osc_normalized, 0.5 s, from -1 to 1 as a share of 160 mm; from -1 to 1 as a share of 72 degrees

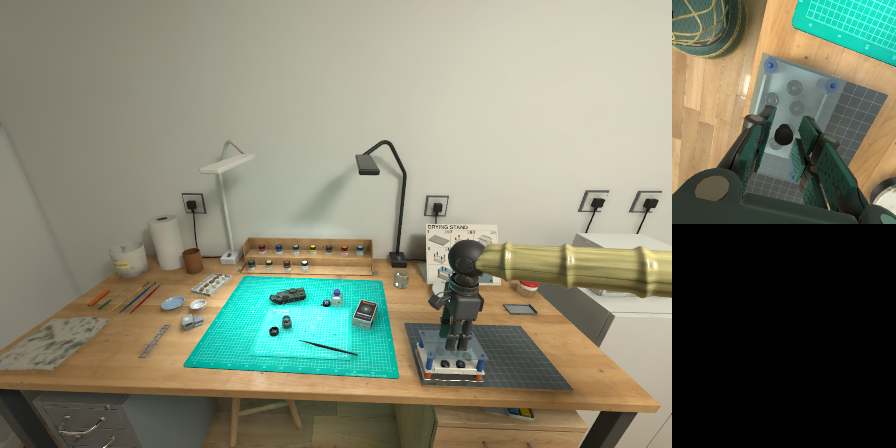R 603 -400 115, -3 0 -100, 98 -19 -3, 31. Base. Camera 142 -16 647, 91 -15 -38, -16 -99 0

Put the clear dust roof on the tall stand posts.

[0.000, 0.003, 0.126, -0.006, 0.002, 0.001, -0.07, 0.000, 0.000, 0.000]
